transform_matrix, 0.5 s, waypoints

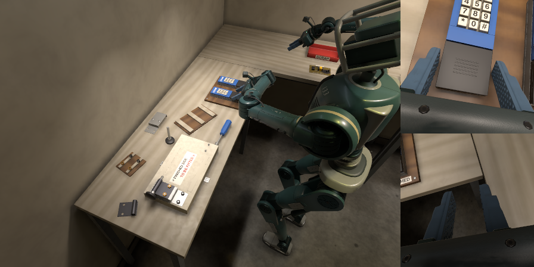R 432 -443 208, 69 12 -72, 17 -98 1, 31. L 549 -79 46, 69 18 -70, 25 -97 0, 64. Base. Camera 43 881 894, 42 -53 -74, -79 -61 -1
right matrix: 0.704 0.174 0.688 0.432 0.130 -0.985 0.116 -0.443 0.698 0.008 -0.716 0.208; gripper: 0.031
left matrix: 0.678 0.250 0.691 0.549 0.175 -0.968 0.178 -0.079 0.714 0.000 -0.700 0.046; gripper: 0.064
base: 0.000 0.000 0.000

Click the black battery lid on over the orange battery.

right matrix: 0.704 0.174 0.688 0.433 0.130 -0.985 0.116 -0.443 0.698 0.008 -0.716 0.208
left matrix: 0.678 0.250 0.691 0.548 0.175 -0.968 0.179 -0.079 0.714 0.000 -0.701 0.063; gripper: 0.070
